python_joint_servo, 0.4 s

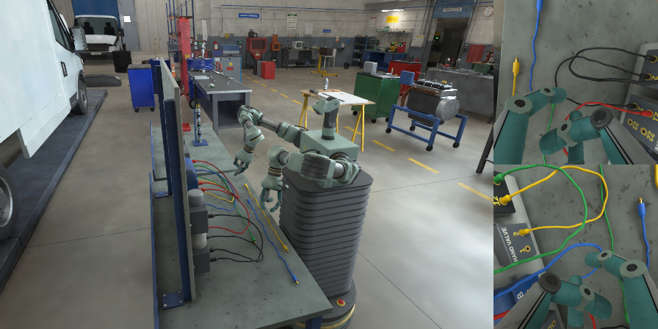R joints 113 40 -104 133 -136 113 101, 445 -208 243, 38 -23 -90, -59 68 -43, 31, tips 0 29 102, 19 11 146, -18 10 146. L joints 119 35 -108 133 -125 110 102, 413 197 248, 28 26 -92, 67 64 38, 32, tips 0 -29 102, 19 -11 146, -19 -10 146. Torso joints 308. Base. Camera 837 1244 973, -27 -87 -42, -96 29 1
right.servo_j([1.975, 0.695, -1.823, 2.317, -2.381, 1.976, 1.767])
right.gripper.move(0.031)
right.move_thumb(0.000, 0.029, 0.102)
right.move_index(0.019, 0.011, 0.146)
right.move_middle(-0.018, 0.010, 0.146)
left.servo_j([2.071, 0.618, -1.885, 2.317, -2.175, 1.926, 1.773])
left.gripper.move(0.032)
left.move_thumb(0.000, -0.029, 0.102)
left.move_index(0.019, -0.011, 0.146)
left.move_middle(-0.019, -0.010, 0.146)
torso.move(0.308)
base.move(0.000, 0.000, 0.000)

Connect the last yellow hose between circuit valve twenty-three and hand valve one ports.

right.servo_j([1.971, 0.702, -1.828, 2.324, -2.387, 1.980, 1.778])
right.gripper.move(0.034)
right.move_thumb(0.000, 0.020, 0.111)
right.move_index(0.026, 0.015, 0.142)
right.move_middle(-0.025, 0.015, 0.143)
left.servo_j([2.063, 0.614, -1.886, 2.321, -2.180, 1.929, 1.792])
left.gripper.move(0.034)
left.move_thumb(0.000, -0.020, 0.111)
left.move_index(0.025, -0.015, 0.143)
left.move_middle(-0.025, -0.014, 0.143)
